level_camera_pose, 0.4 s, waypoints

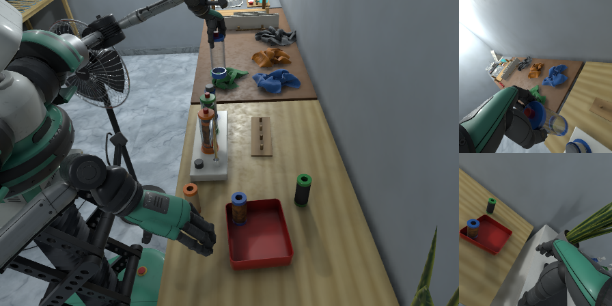R -119 502 335, 0 100 0, 100 0 0, 96, tips 15 -12 123, 21 106 124, 4 106 125, -13 107 122, -28 104 102. L -69 466 1154, 0 100 1, -47 1 -88, 50, tips 15 -15 124, 21 -80 126, 3 -79 126, -12 -71 122, -28 -73 109. Base. Camera 806, -3 66 75, 100 4 0
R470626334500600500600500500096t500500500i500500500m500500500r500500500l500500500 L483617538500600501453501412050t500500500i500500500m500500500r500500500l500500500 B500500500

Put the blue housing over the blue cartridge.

L469613534499600501465500406036t501483497i500512498m501508498l500499500
